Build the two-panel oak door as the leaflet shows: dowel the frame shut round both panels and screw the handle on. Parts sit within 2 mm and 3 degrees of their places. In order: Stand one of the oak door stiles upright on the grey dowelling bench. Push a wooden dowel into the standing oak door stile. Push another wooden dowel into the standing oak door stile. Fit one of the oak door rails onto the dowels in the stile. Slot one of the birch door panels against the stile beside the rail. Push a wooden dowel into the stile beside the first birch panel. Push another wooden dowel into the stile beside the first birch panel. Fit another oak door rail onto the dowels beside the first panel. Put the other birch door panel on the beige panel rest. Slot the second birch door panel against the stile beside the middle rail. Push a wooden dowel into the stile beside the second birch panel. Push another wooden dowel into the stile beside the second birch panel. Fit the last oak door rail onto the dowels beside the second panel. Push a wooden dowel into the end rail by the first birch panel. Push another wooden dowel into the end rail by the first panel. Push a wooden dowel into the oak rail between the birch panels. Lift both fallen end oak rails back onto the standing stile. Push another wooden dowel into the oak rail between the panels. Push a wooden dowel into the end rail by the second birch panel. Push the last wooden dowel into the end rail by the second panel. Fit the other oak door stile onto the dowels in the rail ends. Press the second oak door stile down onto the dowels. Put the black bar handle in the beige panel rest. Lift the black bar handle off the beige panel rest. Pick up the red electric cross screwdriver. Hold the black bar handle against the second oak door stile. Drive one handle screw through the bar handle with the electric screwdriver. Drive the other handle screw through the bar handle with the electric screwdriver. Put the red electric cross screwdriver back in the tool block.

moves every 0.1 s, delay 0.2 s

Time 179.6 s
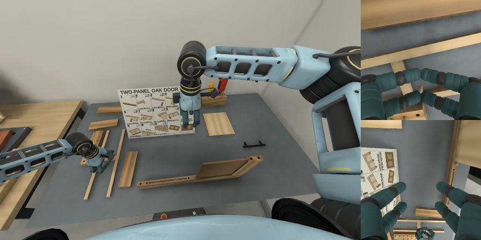C551 R509587324501600500514500401040t519473631i519529631m481529631r481471631e582534304 L408656305498600500490500400000t519506608i519493608m481493609r481507609e378559249

R482490512501494501500t500512496i500481494m500481493r500520493 L529483509500458502500e508498522
R492494506t500502499i500497499m500496499r500504499 L529482508499458503500
Rt500512496i500484494m500483494r500517494 L529482508499458503500
R500499500t500498502i500503503m500504503r500496503 L529483509498458502500
Rt500505499i500491497m500491497r500509497 L528483509498458502500
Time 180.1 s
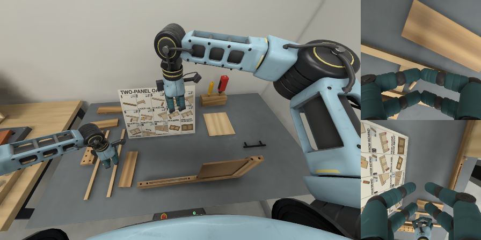C551 R497582332501600500526500404009t519486629i519512628m481512628r481489628e570532306 L420649308495600497549500413000t519506608i519493608m481493609r481507609e381559256

Rt500495503i500507504m500508504r500492504 L528483509498458502500
L528483509498458501500
Rr500492503 L528483509498458501500
L528483509498458501500
L528483509497458501500
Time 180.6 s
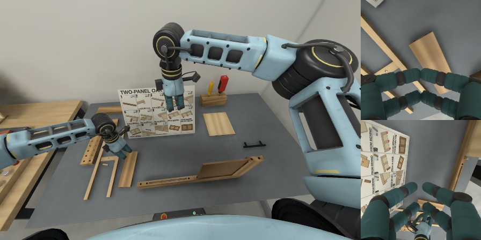C551 R497582332500600500527500404009t519486631i519512630m481512630r481488630e569532306 L431642312496600491590500457000t519506608i519493608m481493609r481507609e385559264

Ri500501500 L528483509497459500500e512498517
L528483509498459499500e511497515
L528483508498458499500e510497513
L528483508498458499500e509499511
R500501498 L527483508498458499500e509498511
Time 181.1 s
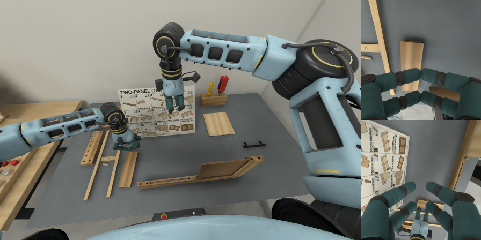C551 R497582332500600500527500404014t519485631i519515631m481516631r481485631e569532306 L443635316502599487599500517000t519506608i519493608m481493609r481507609e390559271

R492507496 L527483508498458498500
R483514494 L527483508498458498500
R475518492 L527483509498458497500
R472520491 L527483508499458497500
R472521490 L527483508499459497500
